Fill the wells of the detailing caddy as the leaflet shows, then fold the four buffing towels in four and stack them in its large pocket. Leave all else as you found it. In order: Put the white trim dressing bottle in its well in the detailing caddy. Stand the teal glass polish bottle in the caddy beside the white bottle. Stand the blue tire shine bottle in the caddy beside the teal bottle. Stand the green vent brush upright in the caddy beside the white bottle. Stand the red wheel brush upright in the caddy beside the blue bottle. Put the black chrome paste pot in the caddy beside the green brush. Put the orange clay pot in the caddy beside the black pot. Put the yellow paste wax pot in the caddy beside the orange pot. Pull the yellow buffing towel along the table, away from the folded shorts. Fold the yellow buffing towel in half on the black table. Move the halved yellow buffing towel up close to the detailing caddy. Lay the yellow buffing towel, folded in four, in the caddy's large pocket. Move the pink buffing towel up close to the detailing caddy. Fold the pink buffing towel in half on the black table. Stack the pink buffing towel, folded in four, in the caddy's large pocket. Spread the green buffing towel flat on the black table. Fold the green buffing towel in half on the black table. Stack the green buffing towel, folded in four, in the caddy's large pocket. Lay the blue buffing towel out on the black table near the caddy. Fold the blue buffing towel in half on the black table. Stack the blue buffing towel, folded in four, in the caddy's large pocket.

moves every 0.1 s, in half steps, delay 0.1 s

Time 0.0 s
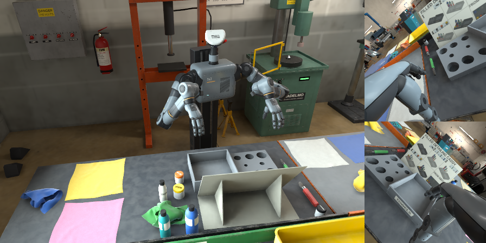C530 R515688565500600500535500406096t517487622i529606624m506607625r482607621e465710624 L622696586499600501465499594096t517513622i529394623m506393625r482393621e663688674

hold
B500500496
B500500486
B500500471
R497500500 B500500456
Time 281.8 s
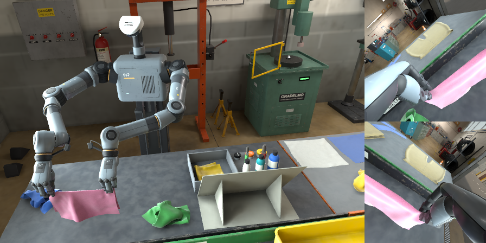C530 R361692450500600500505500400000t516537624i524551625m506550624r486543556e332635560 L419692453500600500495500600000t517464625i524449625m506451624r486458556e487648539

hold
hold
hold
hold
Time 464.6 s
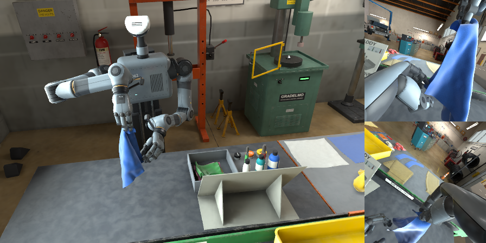C530 R442636483500600500513500401000t516538624i524552625m506550625r486543556e354615531 L449683494435554447449519584032t517477623i526429624m506429624r487460567e498694618

L478498490e502496481
L485498493e506498487
L491500495e509498489
Le508498493
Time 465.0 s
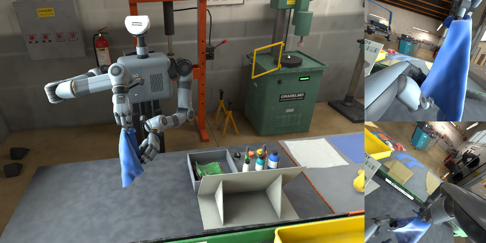C530 R442636483500600500514500401000t516538624i524552625m506550625r486543556e354615531 L445683491435554447449519583032t517477623i526429624m506429624r487460567e498693614

hold
hold
hold
hold
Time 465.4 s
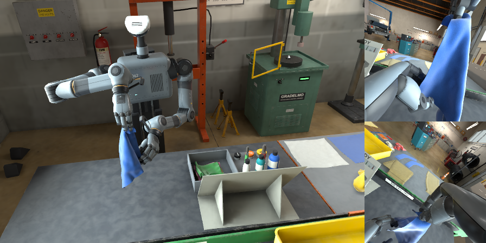C530 R442636483500600500514500401000t516538624i524552625m506550625r486543556e354615531 L444683491435554447449519584032t517477623i526429624m506429624r487460567e499693613

hold
hold
hold
hold
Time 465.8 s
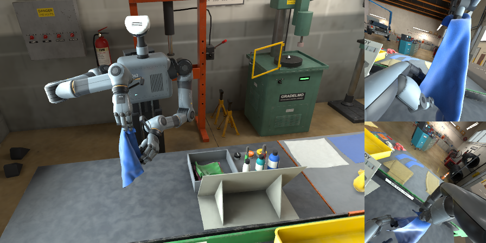C530 R442636483500600500514500401000t516538624i524552625m506550625r486543556e354615531 L444683491435554447449519584032t517477623i526429624m506429624r487460567e499693613

hold
hold
hold
hold
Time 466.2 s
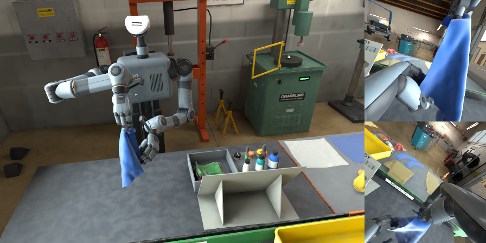C530 R442636483500600500514500401000t516538624i524552625m506550625r486543556e354615531 L444683491435554447449519584032t517477623i526429624m506429624r487460567e499693613

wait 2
Lt500498500i500502500m500502500
Lt500495500i500504500m500505500
hold
Lt500496500i500504500m500505500
Lt500497500i500504500m500505500
Lt500497500i500504500m500505500
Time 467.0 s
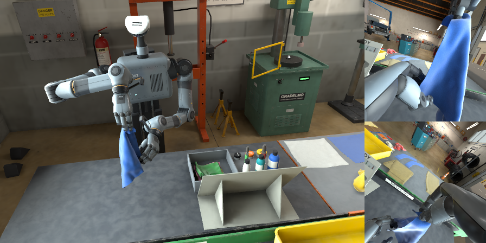C530 R442636483500600500514500401000t516538624i524552625m506550625r486543556e354615531 L444683491435554447449519584023t517473623i525433624m506434624r487460567e499693613

Lt500497500i500504500m500505500
Lt500496500i500504500m500505500
Lt500496500i500504500m500505500
Lt500496500i500505500m500505500
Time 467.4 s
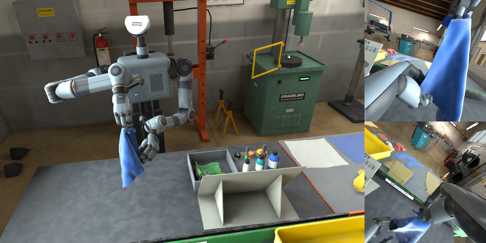C530 R442636483500600500514500401000t516538624i524552625m506550625r486543556e354615531 L444683491435554447449519584014t517470623i525438625m506440625r487460567e499693613

Lt500496500i500505500m500505500
Lt500496500i500505500m500505500
Lt500496500i500505500m500504500
Lt500496500i500505500m500505500
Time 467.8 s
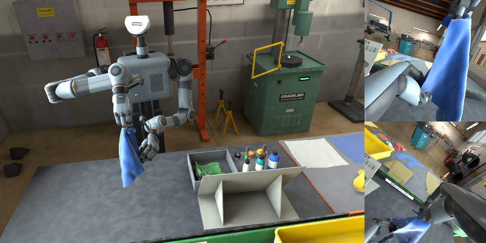C530 R442636483500600500514500401000t516538624i524552625m506550625r486543556e354615531 L444683491435554447449519584004t517465623i524443625m506446625r487460567e499693613

Lt500496500i499505500m500505500
Lt500496500i499506499
Lt500494500
Lt500495499i500504499
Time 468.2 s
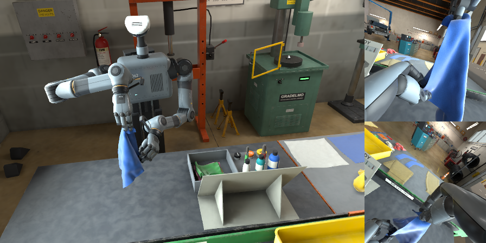C530 R442636483500600500514500401000t516538624i524552625m506550625r486543556e354615531 L444683491435554447449519584000t517463624i524448625m506450626r487460567e499693613

Lt501487496i499507498m500507497r500500499
Lt503477491i499513495m500512494r500500497
Lt504470487i499517493m500514492
Lr500500497
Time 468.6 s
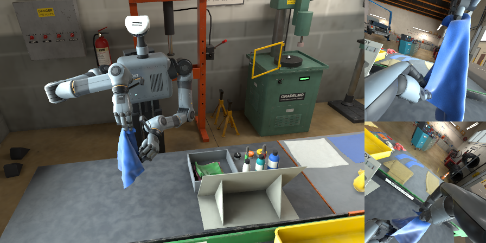C530 R442636483500600500514500401000t516538624i524552625m506550625r486543556e354615531 L444683491435554447449519584000t516463625i524449625m506452625r487460566e499693613

Lm500513492r500500497
Lr500500497
Lr500500497
Lr500500497
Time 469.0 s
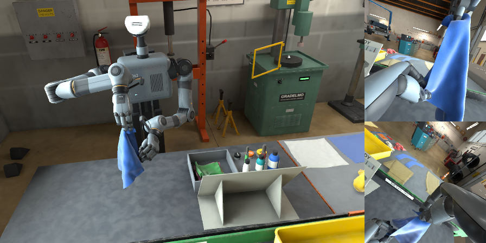C530 R442636483500600500514500401000t516538624i524552625m506550625r486543556e354615531 L444683491435554447449519584000t516463625i524449625m506453625r487460562e499693613

hold
Lr500499497
R498500499 L501500498
R495500496500500497500 L505498497502502497500e520496488
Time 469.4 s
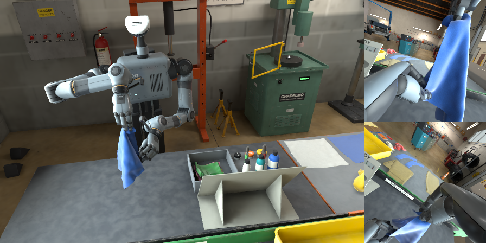C530 R442636483500600500514500401000t516538624i524552625m506550625r486543556e354615531 L444683491435554447449519584000t516463625i524449625m506453625r487459558e499693613

R492502491501502496500 L512498494503504493500r500499499e543490475
R487506487501504496500 L519496489507504488500e558482462
R484508482501504493500 L524496486508504486500r500499499e558478457
R482508481499504492500 L527494486510506485500
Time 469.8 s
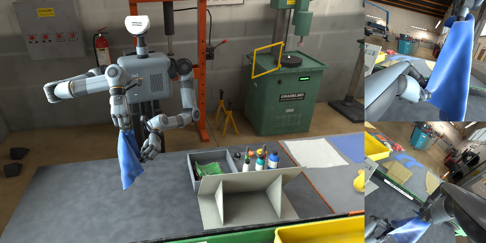C530 R440637481503600500512500401000t516538624i524552625m506550625r486543556e352615532 L448682489437560451452520585000t516463625i524449625m506453625r487458557e507691608

R481508482499504492500 L525492484511506483500
R481510482499504492500 L525490484509506482500
R481512482499504492500 L525490484509506482500
R482514483500504490500 L527488483511506483500
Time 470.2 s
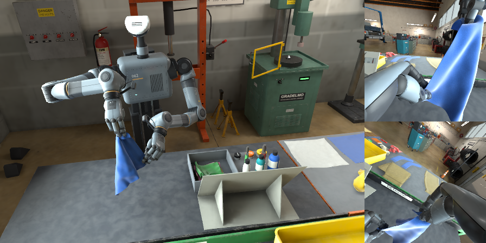C530 R436639476510600500509499400000t516538624i524552625m506550625r486543556e348616535 L454681486444571458458519589000t516463625i524449625m506453625r486457556e516686600

R484514482502504491500 L527488483511504483500
R484514482501504493500 L524488483511504483500
R485516483499502492500 L521488483509506482500
R484518485499504492500 L522486482509506482500
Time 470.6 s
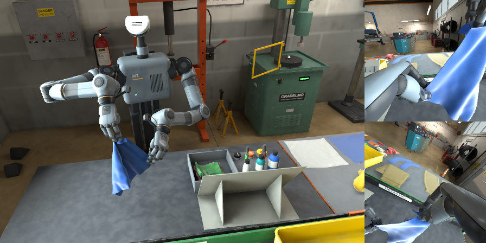C530 R433642473516599500506499400000t516538624i524552625m506550625r486543556e345617538 L459679482452581466464517592000t516462625i524449625m506453625r486457556e520680592

R485516483499504492500 L522486482510504485500
R487518484500504490500 L521484483510504485500
R487520484502504491500 L521484483511506483500
R488520483501504493500 L519482482509506482500e513460464
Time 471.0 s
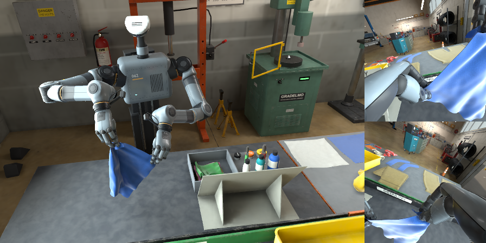C530 R430646469523597499502499400000t516538624i524552625m506550625r486543556e342619541 L464677479462589474470515594000t517462625i524449625m506453625r486457556e523674585

R488520483499504492500 L519482479509506482500
R490522484499504492500 L518482481511506483500
R490522484499504492500 L518482481511504483500
R491522485502504491500 L516480480508504483500
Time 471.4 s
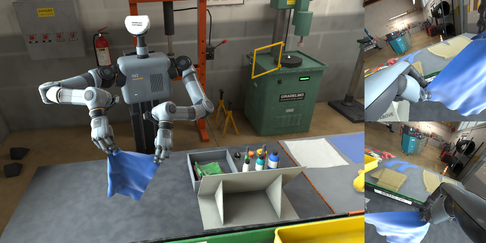C530 R428651465529596499499499400000t516538624i524552625m506550625r486543556e340620543 L469673475473595483476511596000t517462625i524449625m506454625r486457556e524666577

R491522485502504491500 L513480480508506483500
R493526487499504492500 L513480480511506483500
R493526487499504492500 L512480482511506483500
R493526487501504493500 L512478482508506483500
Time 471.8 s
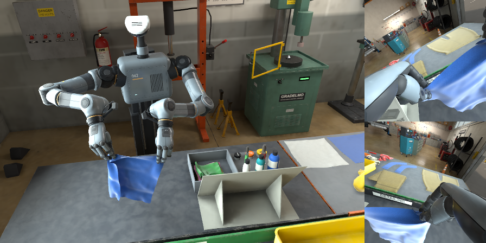C530 R427656462535594498496499400000t516538624i524552625m506550625r486543556e339623544 L472669470485598491481506598000t517462625i524449625m506454624r486457556e523657570

R496524486499504492500 L511478480508504483500
R497526488499504492500 L511480480510504485500
R497522490499502494500 L508484483508504486500
R498516493501502496500 L507488488506502489500
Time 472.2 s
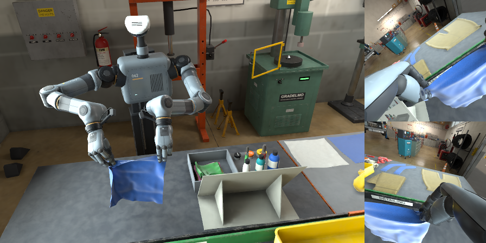C530 R426662459541591497493500400000t516538624i524552625m506550625r486543556e338626545 L474665466496600498485501599000t517462625i524449625m506454624r486457556e520649564

R498508496 L507492495502502494500
L506496499
R497500500
hold
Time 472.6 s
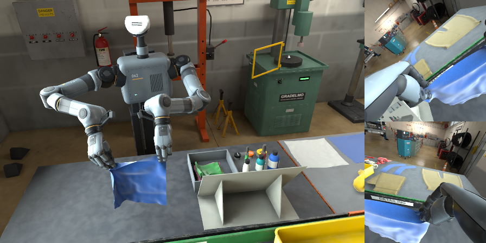C530 R426663458543590497493500400000t516538624i524552625m506550625r486543556e338627545 L475663465500600500487500599000t517462625i524449625m506454624r486457556e518645562

hold
hold
hold
hold
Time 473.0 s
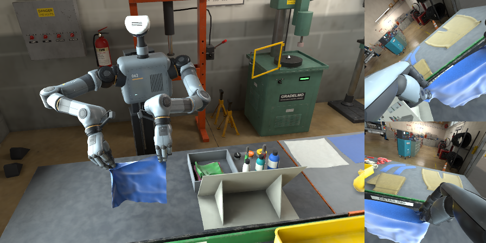C530 R426663458543590497493500400000t516538624i524552625m506550625r486543556e338627545 L475663465500600500487500599000t517462625i524449625m506454624r486457556e518645562

hold
hold
hold
hold
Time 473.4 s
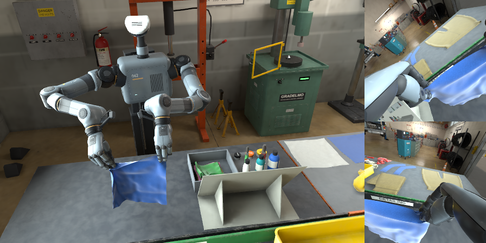C530 R426663458543590497493500400000t516538624i524552625m506550625r486543556e338627545 L475663465500600500487500599000t517462625i524449625m506454624r486457556e518645562

hold
hold
hold
hold
R497500500502504501500 L504500498
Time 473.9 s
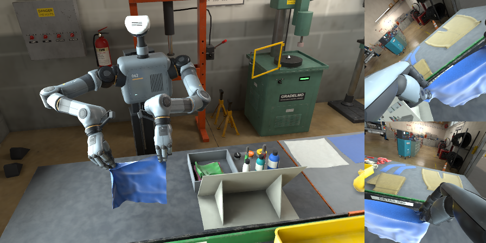C530 R426663458543590497493500400000t516538624i524552625m506550625r486543556e338627545 L475663465500600500487500599000t517462625i524449625m506454624r486457556e518645562

R497500498504508501500 L505502497499500502500
R497502495510514500500e509494489 L507504495499500504500
R496504492514522501500 L508504493499498504500
R497504490517526501500 L509504492499498504500
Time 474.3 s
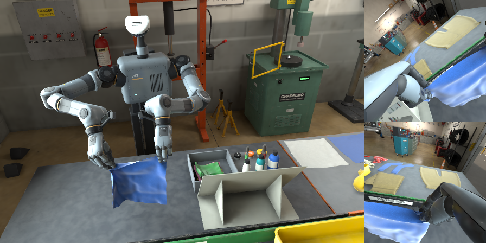C530 R426664458543590498487504401000t516538624i524552625m506550625r486543556e339627543 L475664465499600500487500599000t517462625i524449625m506454624r486457556e518646562

R497504490517526501500 L507504491498500506500
R496504489517526501500 L506506492499500507500
R496504492517528501500 L508506493499500507500
R496504492517528501500 L509506492498500506500
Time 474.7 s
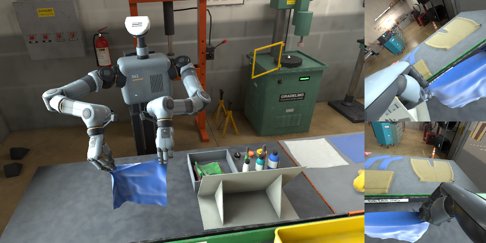C530 R426665456543590501468516407000t516538624i524552625m506550625r486543556e344628539 L476665463495600500486500599000t517462625i524449625m506454624r486457556e518646562

R497504490517526501500 L509506492498500506500
R497504490518526499500 L509506492498498506500
R496504492517526501500 L507506491498498506500
R496504492516526500500 L506504492499500504500
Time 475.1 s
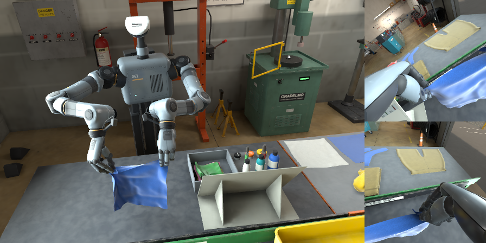C530 R426666454544590504450528418000t516538624i524552625m506550625r486543556e350630534 L477666461490600499486500599000t517462625i524449625m506454624r486457556e518647562

R496504492516524500500 L507504495499500504500
R497502495512518502500 L507504495499500504500
R497502498507512501500 L505504497
hold
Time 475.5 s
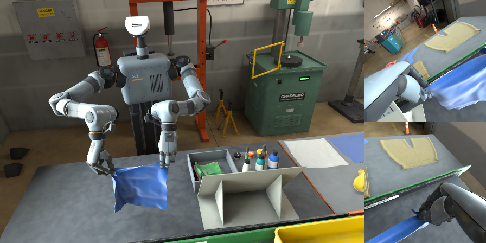C530 R426667452545589506437536431000t516538624i524552625m506550625r486543556e355630531 L477667459487599498486500599000t517462625i524449625m506454624r486457556e518647563

R496498499502502501500 L503500500499500502500
hold
R497498500
L504500501
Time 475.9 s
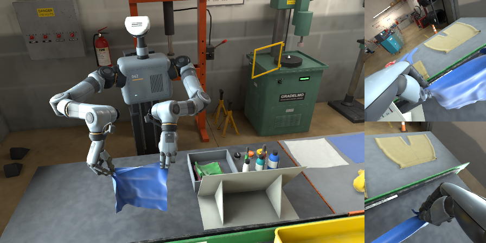C530 R426667452545589506436538433000t516538624i524552625m506550625r486543556e356630530 L477667459486599498487500599000t517462625i524449625m506454624r486457556e518647563

hold
hold
hold
hold
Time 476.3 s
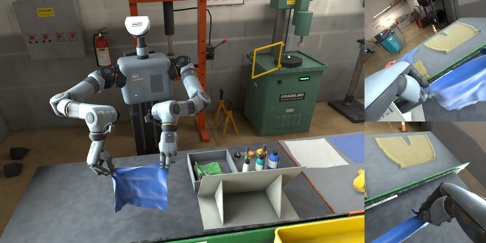C530 R426667452545589506436538433000t516538624i524552625m506550625r486543556e356630530 L477667459486599498487500599000t517462625i524449625m506454624r486457556e518648563

hold
hold
hold
R497498500499500502500
R498504503494500501500 L503506502496498499500
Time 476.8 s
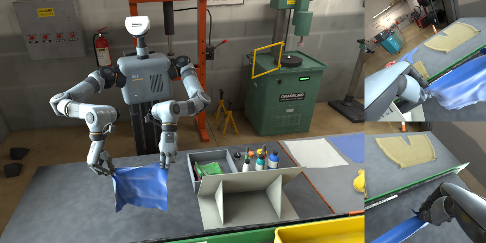C530 R426667452545589506436537433000t516538624i524552625m506550625r486543556e356630530 L477667459486599498487500599000t517462625i524449625m506454624r486457556e518648563

R495512506490500500500 L502512507490498500500
R494522513486500499500 L502524514483500499500e524532527
R495530519478500498500 L501534521477500497500
R492534529477500497500 L501538531477500497500
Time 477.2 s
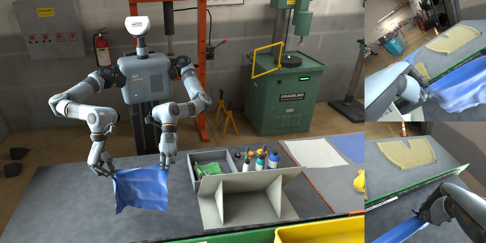C530 R425670453546589500436533431000t516538624i524552625m506550625r486543556e353631533 L477670460487599491486507599000t517462625i524449625m506454624r486457556e521651566

R490536541481500498500 L498536542481500498500
R490534548484498498500 L495534547484500498500
R490534551486498499500 L496536553486500499500
R489534552487498500500 L495538555487500500500
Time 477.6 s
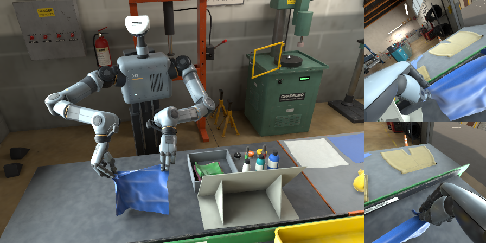C530 R425678460548587487437524427000t516538625i524552625m506550625r486543556e344634540 L476677467490597477487522597000t517462625i524449625m506454624r486457556e526662575

R490538554489498501500 L496540553488500498500m500511493
R492542552489498501500e473502530 L496542553488500498500
R490544551489498501500 L496544553490500500500
R490546551489496501500 L496546553490500500500e513532557
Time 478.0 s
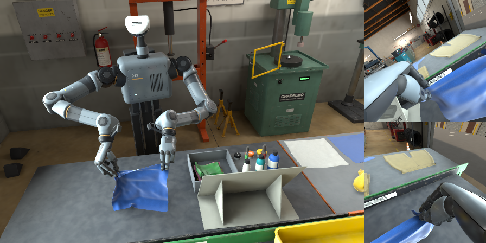C530 R423686472548585480438517424000t516538625i524551625m506550625r486543556e338636547 L474686479490594468487531594000t517462625i524449625m506454624r486457556e530672587

R489548552489496504500 L496548553488500498500e512530558
R489548552489496504500 L495548555488500498500e508530560
R490550551488494503500 L496550553488498498500e504528562
R490550551488494503500 L494550552488500498500
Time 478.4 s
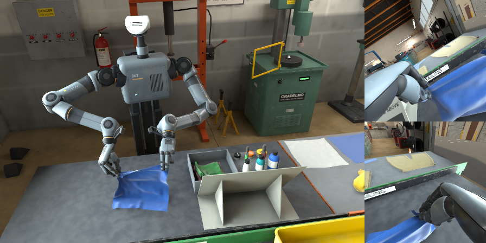C530 R422696482548584474439510421000t516538625i524551625m506550625r486543556e334638553 L473696490492592461488538592000t517462625i524449625m506454624r486457556e532679599

R488548550489496504500 L496548550490500500500
R490548548489496504500 L496548550490500500500
R489548545489496504500 L497546549490500500500
R489546542489496504500 L497546546491500498500
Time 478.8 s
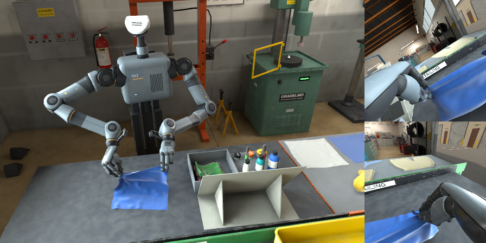C530 R420706493547582468442502418000t516538625i524551625m506550625r486543556e331643560 L471706500492588454488545588000t517462625i524449625m506454624r486457556e531684612

R490546541491496505500e495518519 L498544542493500499500e499510546
R490544541491496505500 L499544540493500499500e501508544
R490542538491496505500 L499542540494500501500e498506542
R490540538492496507500 L499540540494500501500e496504540
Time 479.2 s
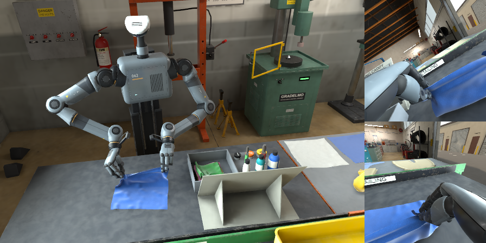C530 R419715502546581464445494417000t516538625i524551625m506550625r486543556e331648564 L470715509493585449488551586000t517462625i524449625m506454624r486457556e531686622

R490538535492496507500 L497538539496500499500e497502536
R491536534493496505500 L497536536496500499500
R491534531493496505500 L499532533
R491528531495496506500 L499526533497500500500
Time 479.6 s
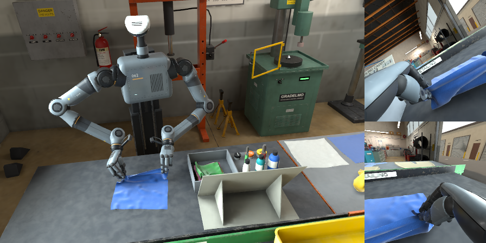C530 R418723510545580461448488416000t516538625i524551625m506550625r486543556e331653568 L469724517494584446489553584000t517462625i524449625m506454624r486457556e529687630

R491522531496498505500 L499522533
R490516528498498503500 L501516531
R490512525498496503500 L500510528
R491506518 L501504521
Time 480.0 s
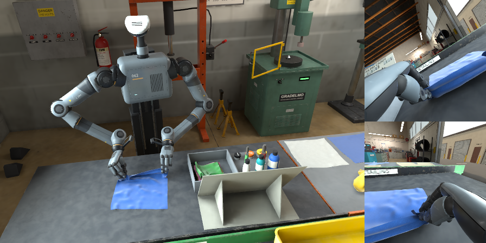C530 R417728516544580459450484415000t516538625i524551625m506550625r486543556e331656571 L468728523493583445489554583000t517462625i524449625m506454624r486457556e529687635

R494504511 L503504512
L503502505
R494502501
hold
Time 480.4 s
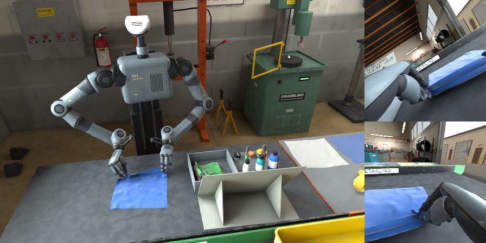C530 R417729519544580459451483414000t516538625i524551625m506550625r486543556e330656573 L468729526494583445489554583000t517462625i524449625m506454624r486457556e529687637

hold
R493500502t504530487i499484493m500488492 L505498504m500510493
R492500504t503518492i500494497m500497496r500499502 L503498505t502482492i500506497m500501497r500501502
R493500505t501496498i501513500m500515499r500497506 L502496507t501504498i501486502m500482501r500501505
R492500507t500480499i502522500m500528500r500499506 L502496507t500520499i502476500m500472501r500500507
